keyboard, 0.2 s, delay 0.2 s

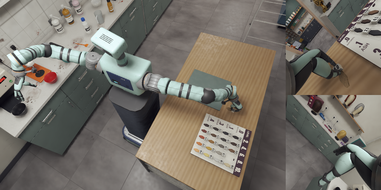R -745 784 514, 0 100 0, -48 0 -88, 81, tips 13 -10 103, 18 89 104, 3 90 105. L 527 1262 557, -5 100 2, -83 -6 56, 6, tips 13 -26 105, 13 -51 106, 6 -38 53. Base. Camera 2213, -10 86 50, 99 12 0

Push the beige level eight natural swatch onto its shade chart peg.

L> a2 s56 q1 x6
